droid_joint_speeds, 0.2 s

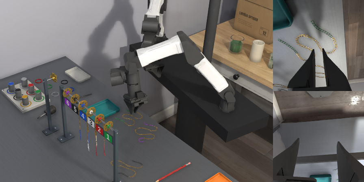R joints 51 27 76 75 91 51, 270 8 953, 4 1 -100, 0 100 1, 75. L joints 22 42 68 76 106 113, 467 144 879, 0 30 -95, -100 1 0, 15. Camera 1196 1385 1982, -42 -71 -57, -87 50 3

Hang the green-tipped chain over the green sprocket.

[0.00, 0.00, 0.00, 0.00, 0.00, 0.00, 0.00, 0.01, 0.07, 0.13, -0.18, -0.01, 0.00, 0.79]
